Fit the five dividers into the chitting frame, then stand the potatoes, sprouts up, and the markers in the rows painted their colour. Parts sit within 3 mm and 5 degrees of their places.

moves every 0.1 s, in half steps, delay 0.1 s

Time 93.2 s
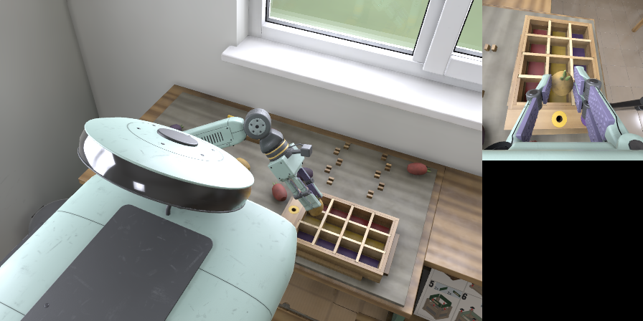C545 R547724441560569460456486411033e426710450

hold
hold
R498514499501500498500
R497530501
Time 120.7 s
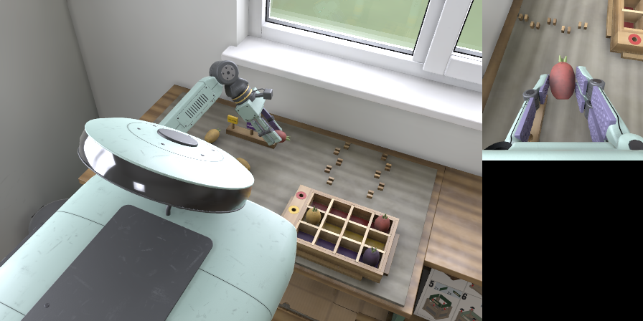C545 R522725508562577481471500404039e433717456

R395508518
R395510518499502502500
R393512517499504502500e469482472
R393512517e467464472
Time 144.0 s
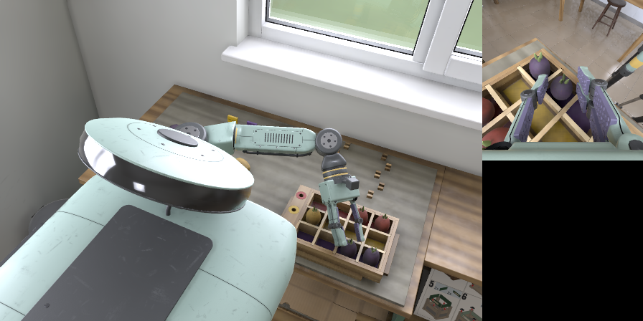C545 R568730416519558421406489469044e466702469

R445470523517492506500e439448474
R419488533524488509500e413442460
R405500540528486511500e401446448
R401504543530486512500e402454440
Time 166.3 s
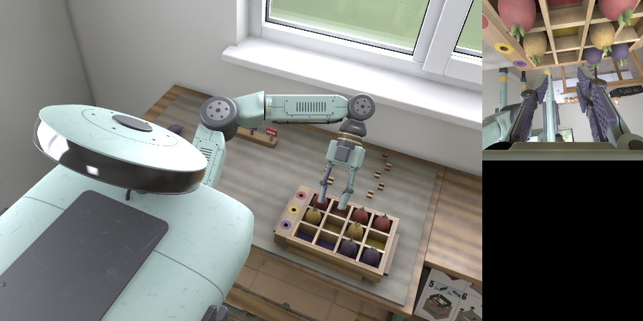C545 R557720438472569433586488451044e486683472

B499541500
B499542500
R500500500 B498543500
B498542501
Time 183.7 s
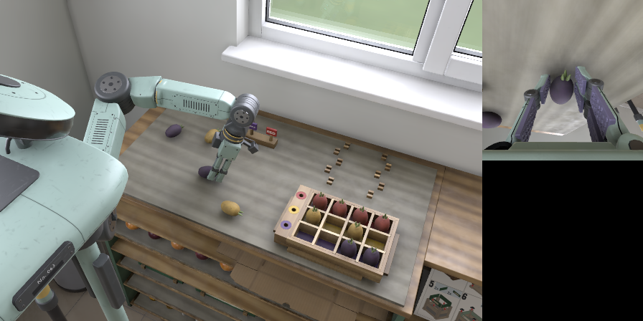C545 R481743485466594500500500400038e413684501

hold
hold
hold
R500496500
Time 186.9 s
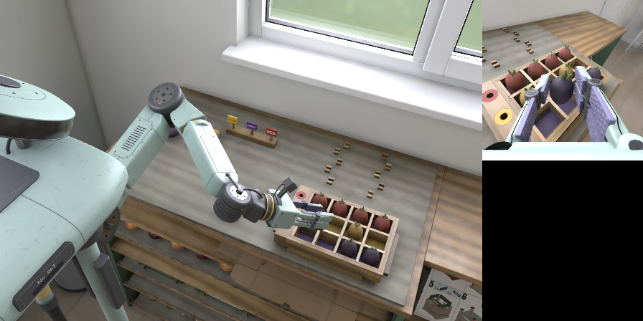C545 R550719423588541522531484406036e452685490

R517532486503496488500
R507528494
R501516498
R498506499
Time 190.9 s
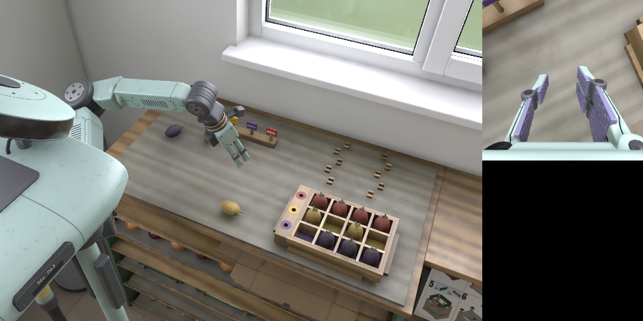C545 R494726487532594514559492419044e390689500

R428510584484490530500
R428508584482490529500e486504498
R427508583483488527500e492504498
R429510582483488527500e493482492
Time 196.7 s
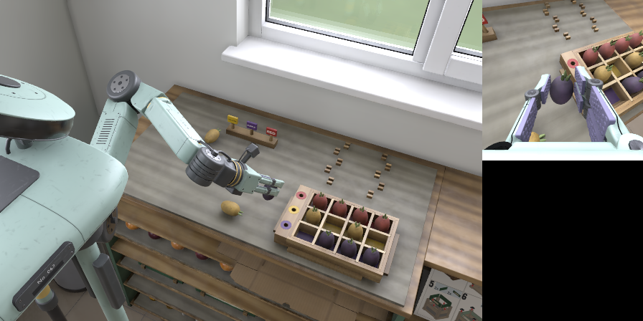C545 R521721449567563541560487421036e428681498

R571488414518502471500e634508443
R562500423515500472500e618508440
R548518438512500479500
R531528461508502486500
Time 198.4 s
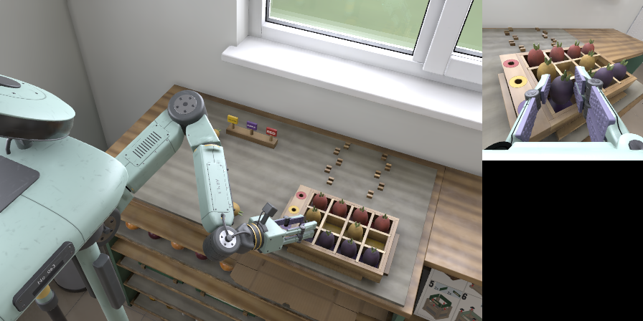C545 R540733425583531546552483417036e466684480

R500506500
R500502500
hold
hold
R500502500500500500510
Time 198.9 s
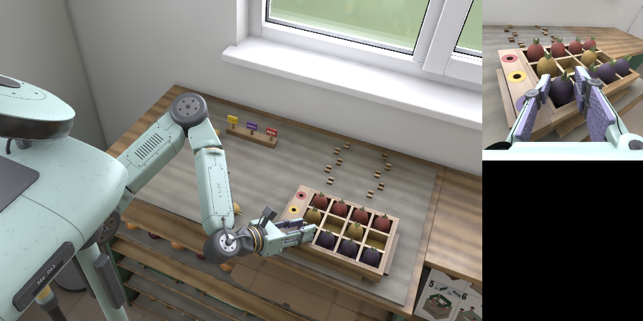C545 R540735425583531546553483417036e467686479

R500502500500500500508
hold
hold
R500486500
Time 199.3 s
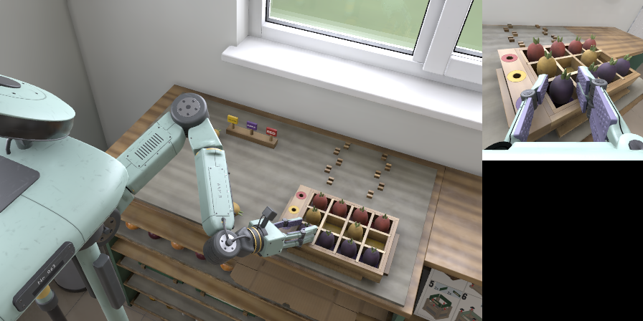C545 R540735425583531546553483417044e467686479

R500464500e487476500
R498448504e478468505
R493444510499500502500e467470514
R484452526497498507500
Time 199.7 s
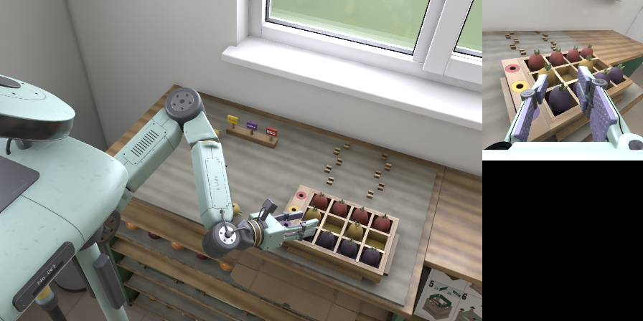C545 R539727426583531546553483417044e464682480

R473468545494498513500
R462486564492496518500
R452500581487496523500
R446510589486494526500
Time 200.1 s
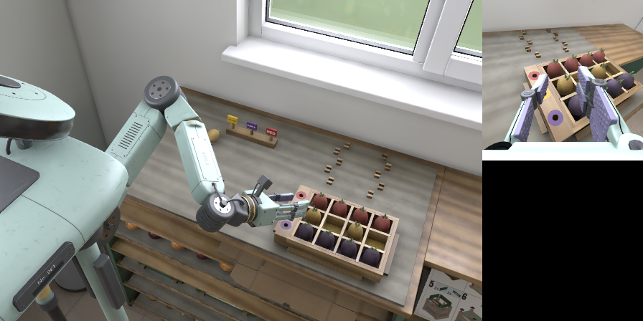C545 R532721437578543546556485419044e450678488

R443512590486494526500
R443512590486494526500
R443512590486494526500
R443512590484494526500
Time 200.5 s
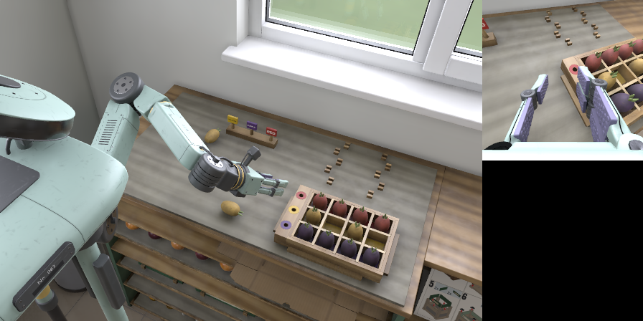C545 R520723457565562543562488423044e425683499

R443512590483492527500
R443512590483492527500
R443510590484492526500
R442510592482492525500
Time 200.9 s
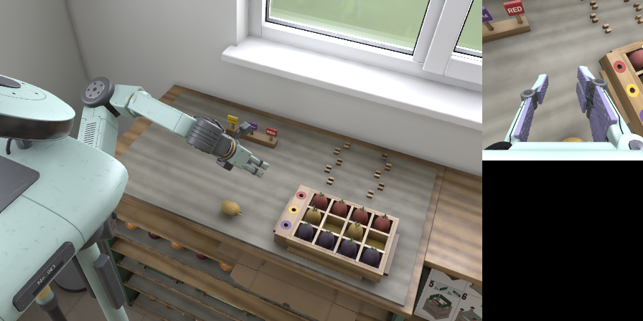C545 R507726477549579536568491427044e404689502

R444512589482492525500
R440512591482492525500
R442510588482492525500
R443510590482490525500
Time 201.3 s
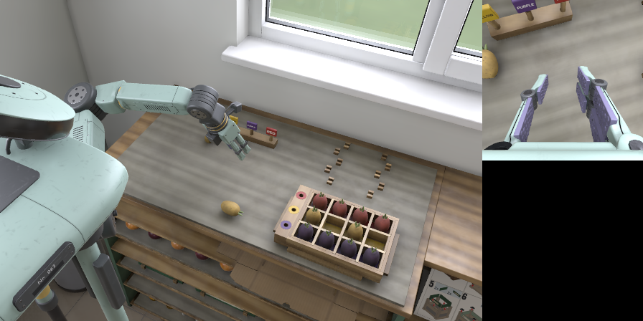C545 R495728496532591526573494432044e391693502

R443512590480490524500
R442512588480490524500
R443510586481490522500
R452508577485492519500
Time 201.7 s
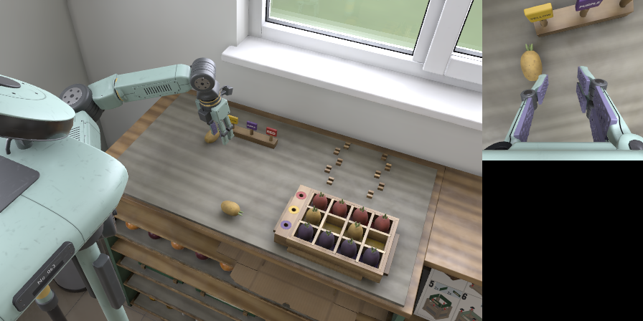C545 R482731516513598513578498438044e387694501

R466506555489494515500e506476496
R482502529494496508500e505468494
R492500512
hold
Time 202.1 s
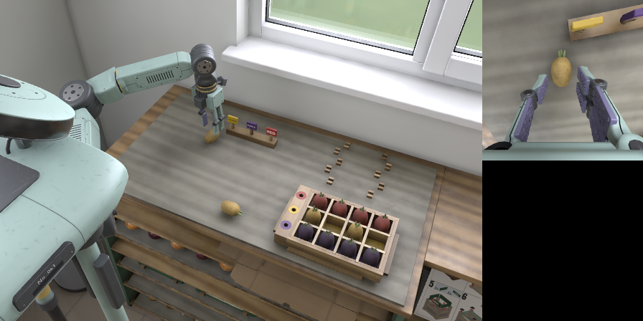C545 R476732526504600505581500441044e388690500

hold
hold
R500518500500500500506
R502536501
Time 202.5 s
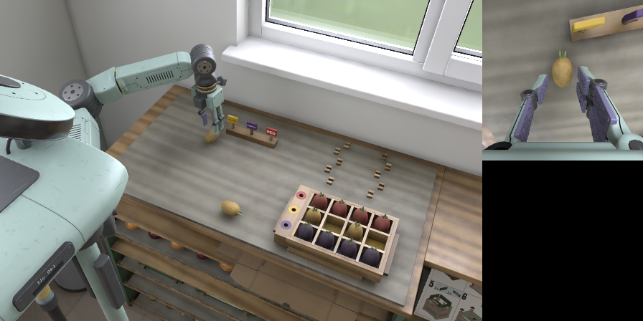C545 R476732526504600506581500441044e388690500

R502546501
R502546501
R501534503
R500524500
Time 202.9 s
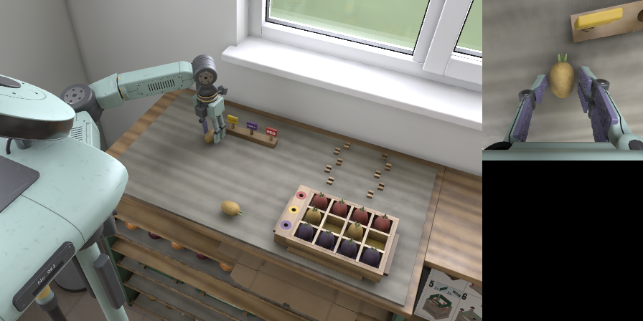C545 R476742527504600505581500441050e387694501

R500512500
hold
hold
R500498500500500500476
hold
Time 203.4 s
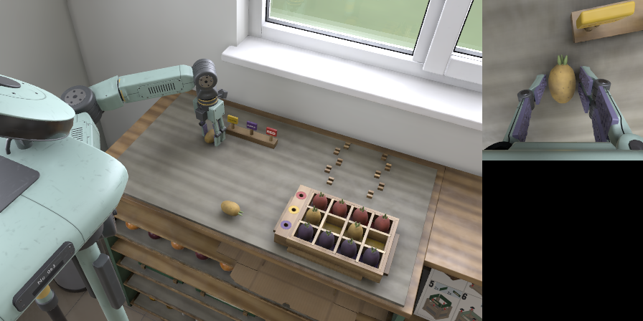C545 R476744527504600505581500441050e387696501

hold
hold
hold
hold
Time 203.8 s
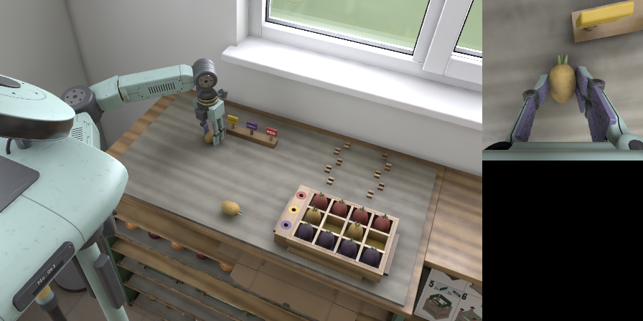C545 R476744527504600505581500441040e387696501

hold
hold
R500498500
R501480498
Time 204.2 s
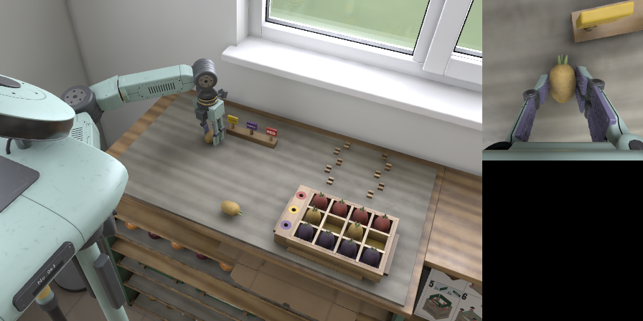C545 R476744527504600505581500441039e387696501

R501462494500498500500
R502460472500490500500
R505470447500482500500
R507480426500474500500
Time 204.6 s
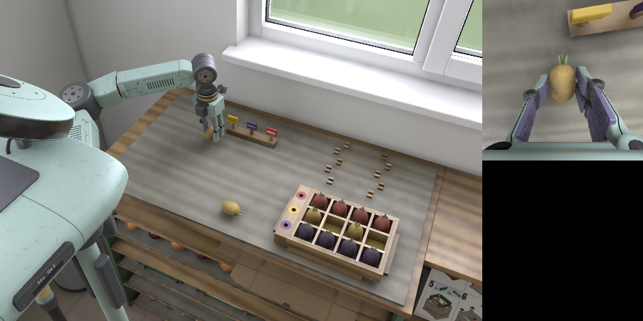C545 R476737522504600506584500445039e387692500

R508490411499468502500
R509496403499466502500
R510496401498466499500
R509496403498466499500
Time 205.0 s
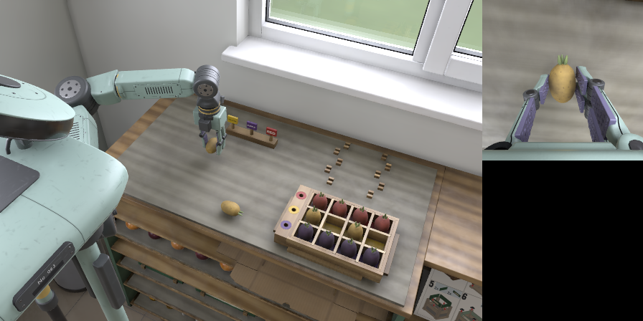C545 R478735503502600507594500467039e387686499

R508502411497468501500e519480498
R506516430497476501500
R505532452498484499500
R504536478498492499500
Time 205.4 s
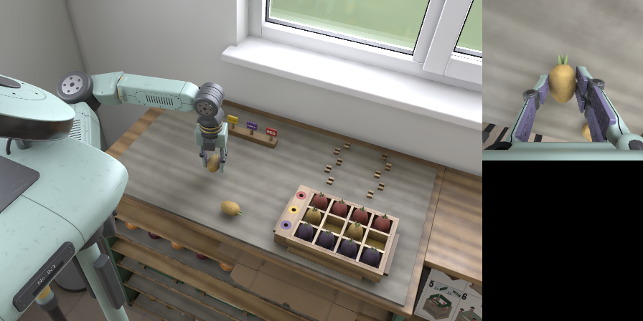C545 R479737485501600507599500487039e390681498

R502534492
R501524498
R500516500
R500508500
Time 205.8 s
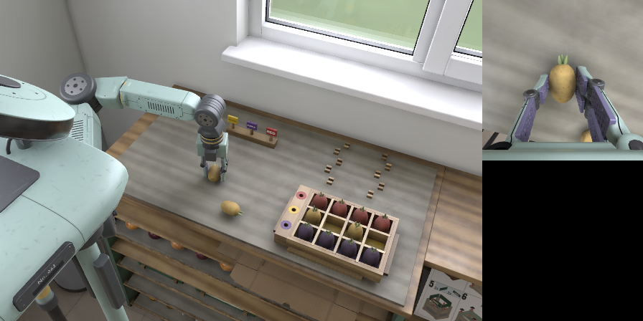C545 R480744484501600507599500489039e391683499

hold
hold
R500502500500500500511
hold
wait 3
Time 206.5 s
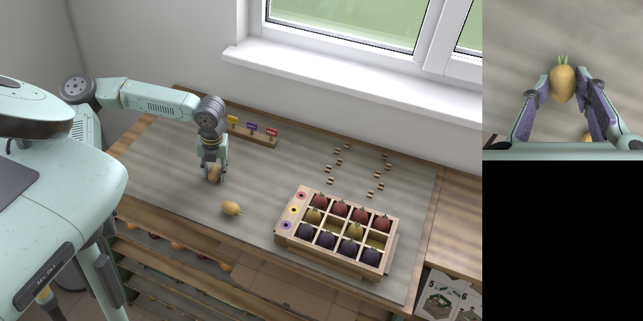C545 R480744484501600507599500490039e391684499

hold
hold
hold
R498488499
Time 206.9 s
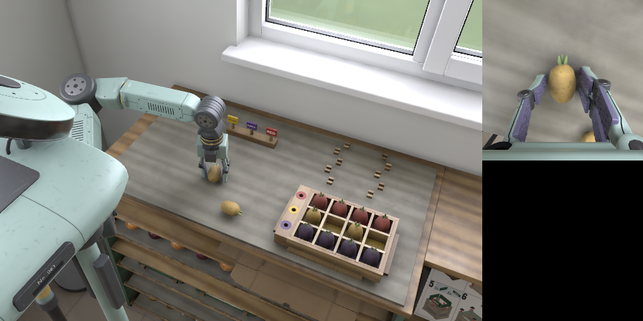C545 R480744484501600507599500489050e391684499

R497466497497500501500
R493452490493498501500
R488452479488498501500
R481462469481496502500
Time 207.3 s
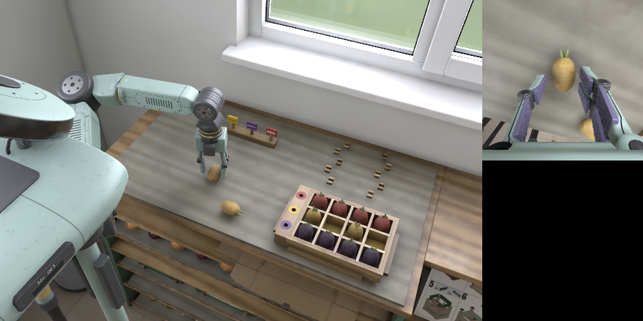C545 R479737482500600503600500490050e390682498

R476472465475496502500
R477484468468494503500
R479492475463494503500
R486496487462494502500e488548512
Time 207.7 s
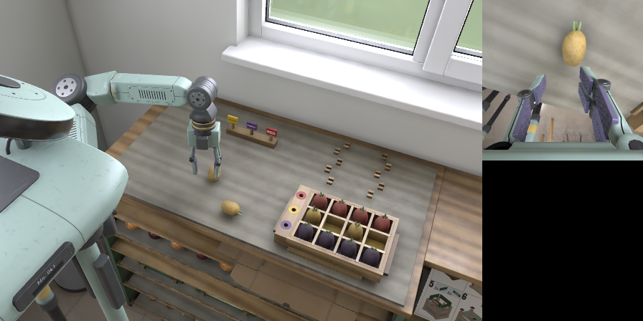C545 R474731475499599483600500494050e386683497

R492496503462494502500
R500496520462494502500
R508494535462494500500
R517494550462494500500
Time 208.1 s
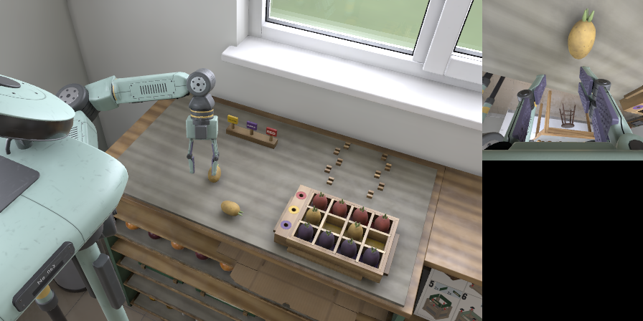C545 R473730477500590455600500499050e384693500

R524496564464494501500
R527506570469494501500e539516511
R526522563476496500500e538508509
R518530543486498498500
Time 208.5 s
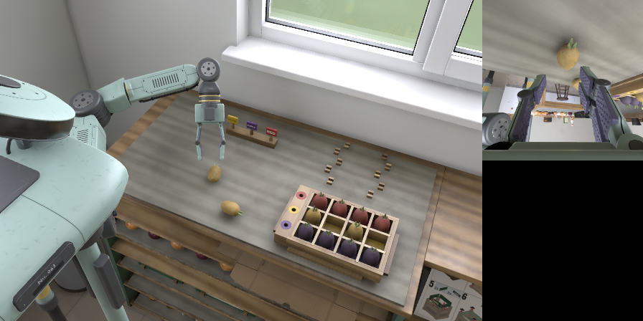C545 R478730490502575434600500503050e391700503

R508536521494498499500
R502528505
hold
hold
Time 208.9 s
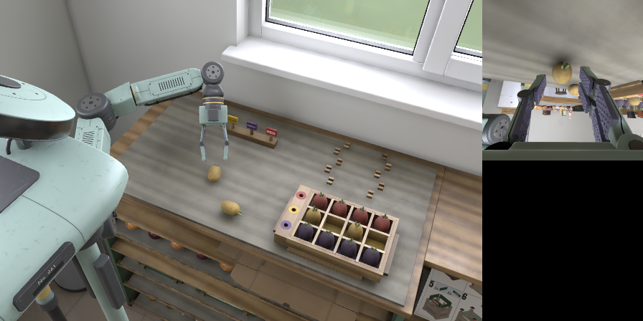C545 R480736495503572430600500504050e395704504

R500500500
hold
R500510496
R501526487
R501532483
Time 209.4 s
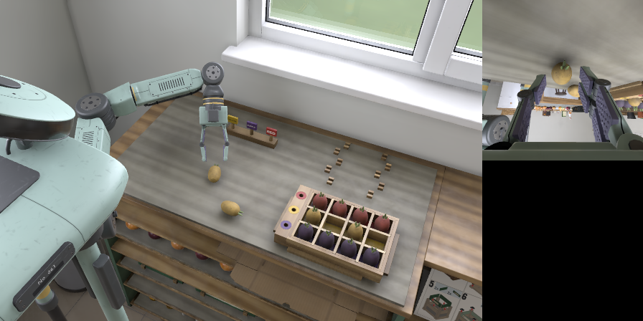C545 R480737494503572431600500504050e394704504

R500526485
R501514489
R501506494
hold
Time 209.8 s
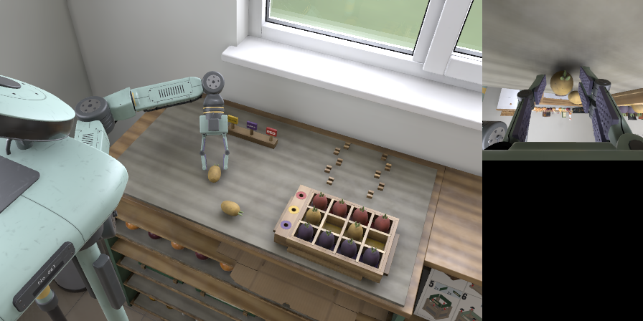C545 R480743491503572431600500504050e393707504

hold
hold
R500500500500500500476
hold
hold
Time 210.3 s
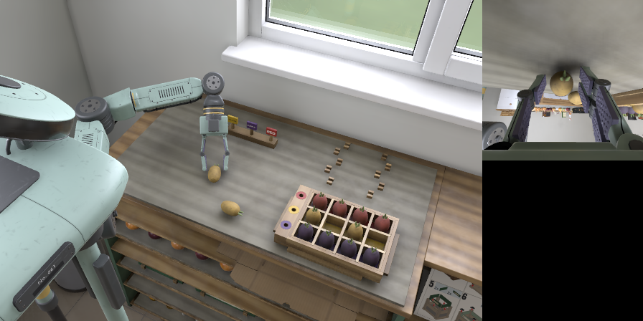C545 R480743491503572431600500504049e393707504

hold
hold
hold
hold
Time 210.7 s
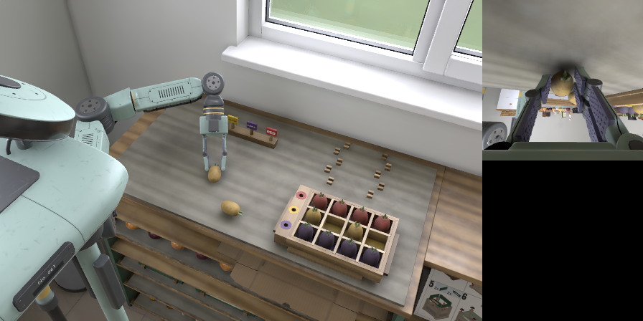C545 R480743491503572431600500504035e393707504

hold
R497492505503504499500
R491480516507510499500
R484472526513518500500e508460497
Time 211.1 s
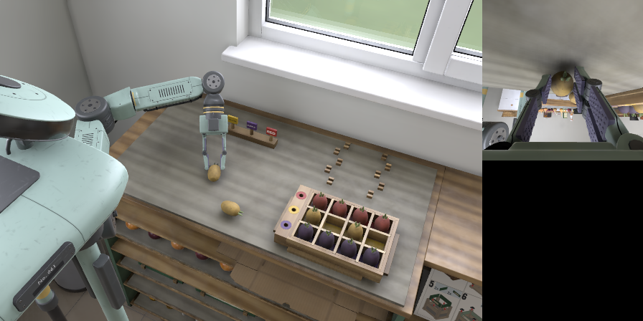C545 R479742492502573432600499502034e393707504

R477472536519526498500e508434493
R472472542522530495500e506418487
R471472544524530496490e502432486
R470472546525530494500e499456488
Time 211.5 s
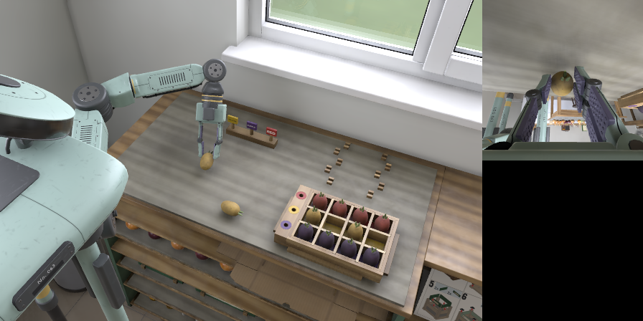C545 R474736500492582444598498482034e395694503

R471474544523530493500
R471472544521530492500
R474472543520530489500
R475474539521530488500
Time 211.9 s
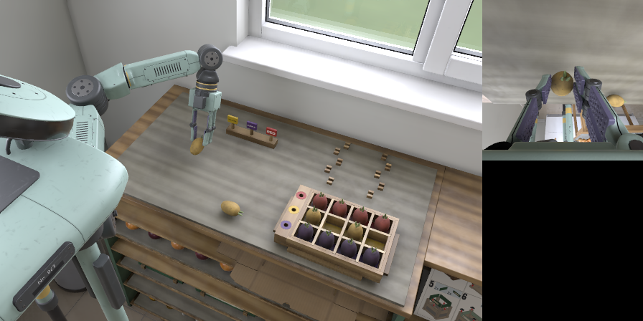C545 R468729509486591461592497460034e394687500

R479474536521530488500
R501476518519530487500
R531484490517530486500
R558488465516530483500
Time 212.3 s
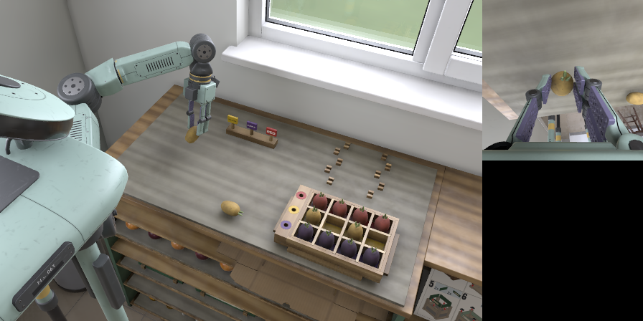C545 R466724515489597478580495440034e390683498

R578488446515530481500
R584490437515530481500
R585492435514530480500
R586490436512530479500
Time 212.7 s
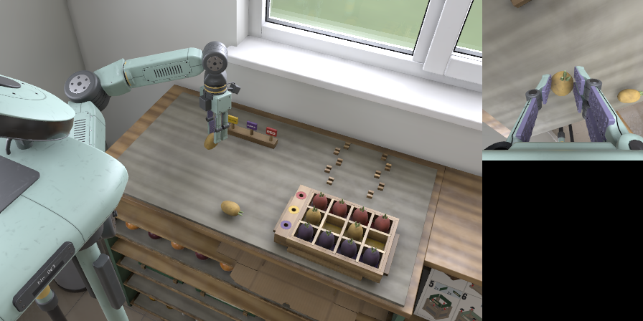C545 R483722503499600492562495422034e395682499

R590490433511530476500e549510509
R587490434509530476500e550522512
R586490436506530477500e550520510
R586490436506530477500e552516506
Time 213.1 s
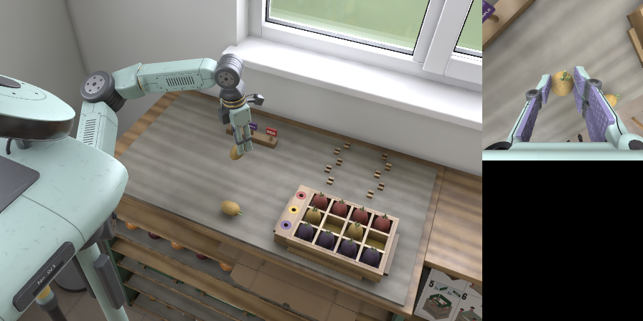C545 R502720489515599499541493409034e405683500

R588490433505530474500e554512503
R587492434503528475500
R587490434503530475500
R586490436501530474500
